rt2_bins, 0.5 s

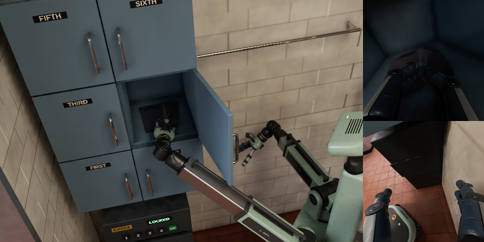R 554 -271 811, 49 58 -65, 63 -75 -20, 126, tips 0 -75 146, 12 74 147, -12 74 147. L 758 89 1234, 56 -81 -17, -81 -50 -31, 0, tips 0 6 147, 12 -6 148, -12 -9 148. Camera -144 1094 2299, 49 -61 -62, -82 -57 -9

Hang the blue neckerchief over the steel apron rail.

0 128 128 128 128 128 128 0 128 128 128 128 128 128 128 128 128 105 165 146 114 125 119 255 128 114 118 128 138 123 128 139 122
